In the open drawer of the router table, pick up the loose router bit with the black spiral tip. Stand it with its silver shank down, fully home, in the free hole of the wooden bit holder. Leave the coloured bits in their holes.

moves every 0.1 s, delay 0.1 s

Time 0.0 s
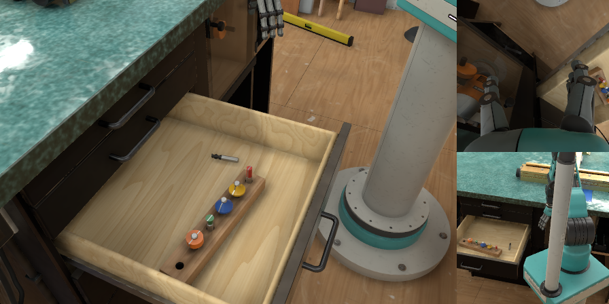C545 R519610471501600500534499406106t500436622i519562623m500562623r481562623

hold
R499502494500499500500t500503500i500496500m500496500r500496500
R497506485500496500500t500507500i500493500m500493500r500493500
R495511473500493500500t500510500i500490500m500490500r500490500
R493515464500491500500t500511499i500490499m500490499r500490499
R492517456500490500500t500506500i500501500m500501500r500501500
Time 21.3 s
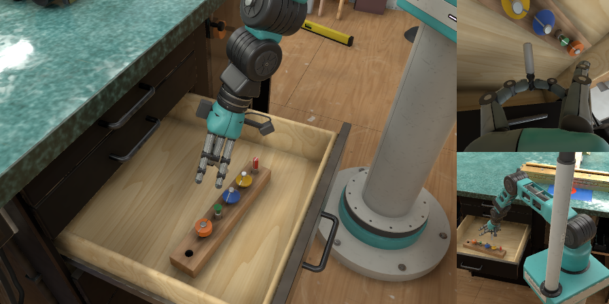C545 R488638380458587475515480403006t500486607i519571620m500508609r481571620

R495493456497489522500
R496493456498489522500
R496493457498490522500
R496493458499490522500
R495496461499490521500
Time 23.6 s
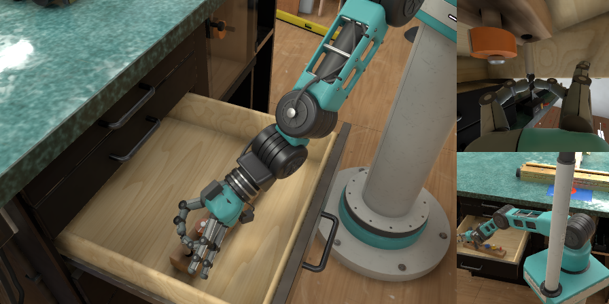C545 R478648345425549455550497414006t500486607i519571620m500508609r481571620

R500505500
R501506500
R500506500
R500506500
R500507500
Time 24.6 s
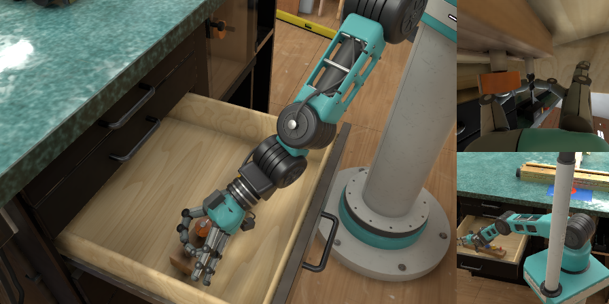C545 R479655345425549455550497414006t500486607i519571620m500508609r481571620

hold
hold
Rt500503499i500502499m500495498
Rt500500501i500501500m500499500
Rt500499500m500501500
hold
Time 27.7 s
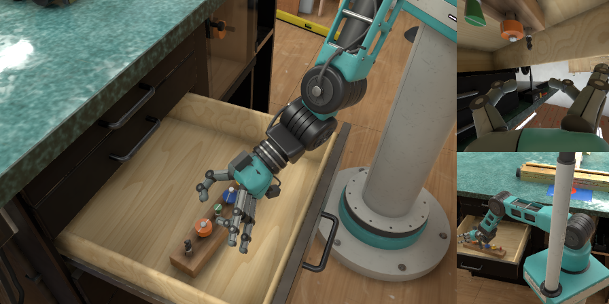C545 R490637352425549455550497414044t500470608i519586609m500528609r481585610

R500499500
hold
hold
hold
hold
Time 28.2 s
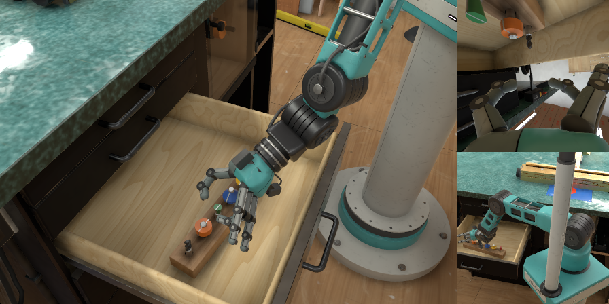C545 R490636352425549455550497414044t500470608i519586609m500528609r481585610

hold
hold
hold
hold
hold
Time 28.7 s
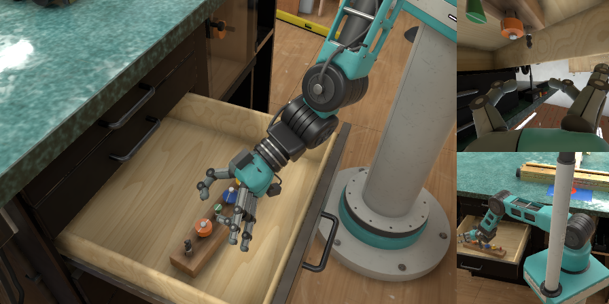C545 R490636352425549455550497414044t500470608i519586609m500528609r481585610

done
